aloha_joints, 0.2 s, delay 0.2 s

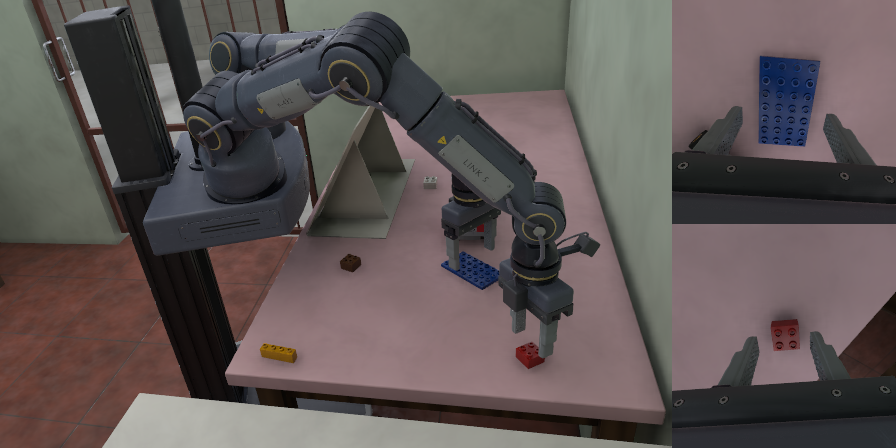R joints 38 58 2 69 -26 44 -37, 494 -504 786, 0 0 -100, 30 -96 0, 53. L joints -40 99 10 34 -29 63 -5, 476 -249 782, 0 0 -100, -87 -49 0, 86. Torso joints 574. Base. Camera 213 -1149 1417, 1 87 -50, 99 -9 -14
[-0.692, 1.730, 0.172, 0.595, -0.498, 1.102, -0.087, 0.78, 0.655, 1.007, 0.030, 1.197, -0.447, 0.766, -0.644, 0.49, 0.574, 0.000, 0.000, 0.000]

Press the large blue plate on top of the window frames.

[-0.691, 1.785, 0.170, 0.542, -0.497, 1.097, -0.096, 0.78, 0.655, 1.007, 0.030, 1.197, -0.447, 0.766, -0.644, 0.49, 0.574, 0.000, 0.000, 0.000]
